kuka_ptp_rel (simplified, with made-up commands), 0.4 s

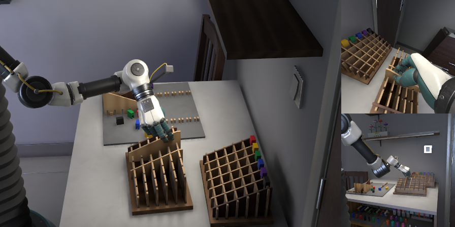R joints 22 33 65 -16 -86 119, 439 -634 142, 30 -26 -92, -55 -84 6, 0, tips 14 38 124, 24 52 125, 5 53 126, -10 43 56, -22 42 51. Torso joints 442. Base. Camera -383 -1709 1067, 52 67 -53, 79 -62 -1

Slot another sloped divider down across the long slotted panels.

PTP_REL {A1 0.08, A2 -0.31, A3 -0.98, A4 -0.33, A5 0.85, A6 0.35}
SET_thumb({thumb_x -0.8, thumb_y -11.3, thumb_z 4.9})
SET_index({index_x 1.3, index_y 4.1, index_z 1.8})
SET_middle({middle_x 0.0, middle_y 5.0, middle_z 2.5})
